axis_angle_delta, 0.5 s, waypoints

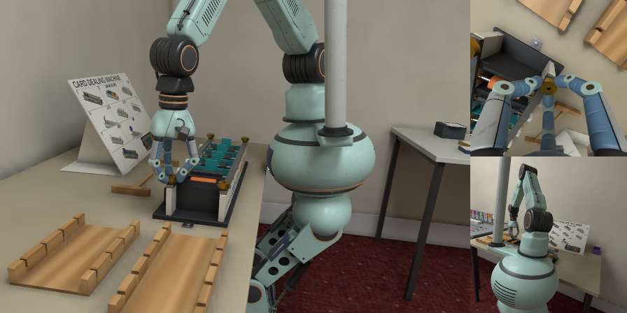R 268 418 101, 1 0 -100, 100 -1 1, 20, tips 0 -18 146, 16 9 145, -16 8 145. Base. Camera 61 1135 368, 9 -96 -28, -99 -12 7

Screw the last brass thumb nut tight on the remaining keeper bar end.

position: 0.0 0.1 0.1; rotation: 0.01 0.00 -1.00 60.3; gripper: 0.5; thumb: 0.0 1.5 -0.7; index: -1.6 -1.0 -1.0; middle: 1.6 -0.9 -0.9
base: 0.0 0.0 0.0
